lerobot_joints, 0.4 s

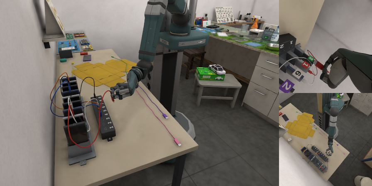R joints 53 58 101 -63 -85, 454 -576 192, 0 -99 -15, 100 -1 0, 0, tips 17 38 107, 19 52 108, 7 45 63. Torso joints 685. Base. Camera 1051 -694 556, -79 33 -51, 38 92 0
{"j1.pos": 53.0, "j2.pos": 58.0, "j3.pos": 101.3, "j4.pos": -62.8, "j5.pos": -84.7, "grip.pos": 0, "thumb_x.pos": 17.3, "thumb_y.pos": 38.1, "thumb_z.pos": 106.6, "index_x.pos": 19.2, "index_y.pos": 52.1, "index_z.pos": 108.3, "middle_x.pos": 6.7, "middle_y.pos": 44.7, "middle_z.pos": 62.9, "t1.pos": 685.2, "forward.pos": 0.0, "left.pos": 0.0, "turn_left.pos": 0.0}

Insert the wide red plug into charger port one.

{"j1.pos": 53.5, "j2.pos": 68.6, "j3.pos": 88.5, "j4.pos": -60.7, "j5.pos": -85.8, "grip.pos": 0, "thumb_x.pos": 19.8, "thumb_y.pos": 55.6, "thumb_z.pos": 95.6, "index_x.pos": 22.7, "index_y.pos": 35.6, "index_z.pos": 96.3, "middle_x.pos": 6.7, "middle_y.pos": 44.7, "middle_z.pos": 62.8, "t1.pos": 685.2, "forward.pos": 0.1, "left.pos": 0.0, "turn_left.pos": 0.0}
